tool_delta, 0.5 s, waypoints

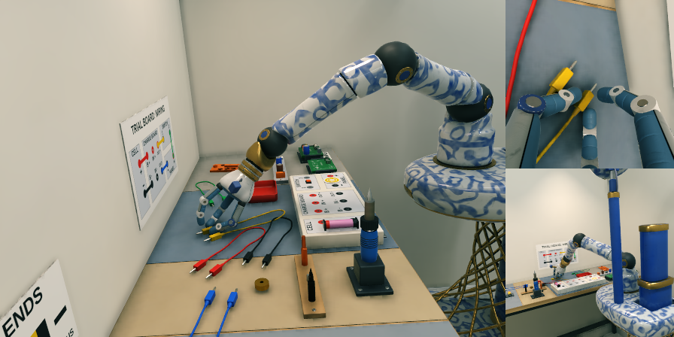R -140 411 854, -67 70 -24, -63 -37 68, 23, tips 0 -20 147, 16 10 147, -17 10 147. Base. Camera 1234, -3 31 95, 100 8 0

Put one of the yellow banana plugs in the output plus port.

R499499502500500500501t500500500i500500500m499500500 B500500500
